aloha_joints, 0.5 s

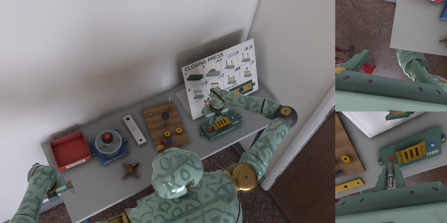R joints 121 68 -123 111 -114 89 -161, 453 -363 105, 1 0 -100, -7 -100 0, 17. L joints 19 131 -14 130 143 -75 45, 335 399 231, 0 0 -100, 0 -100 0, 110. Torso joints 274. Base. Camera -220 235 1559, 47 -25 -85, -42 -91 3
[0.333, 2.288, -0.252, 2.266, 2.490, -1.305, 0.777, 1.00, 2.113, 1.186, -2.141, 1.936, -1.984, 1.548, -2.817, 0.16, 0.274, 0.000, 0.000, 0.000]

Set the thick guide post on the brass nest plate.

[0.332, 2.288, -0.251, 2.267, 2.491, -1.305, 0.778, 1.00, 2.086, 1.180, -2.143, 1.928, -1.991, 1.521, -2.803, 0.00, 0.274, 0.000, 0.000, 0.000]
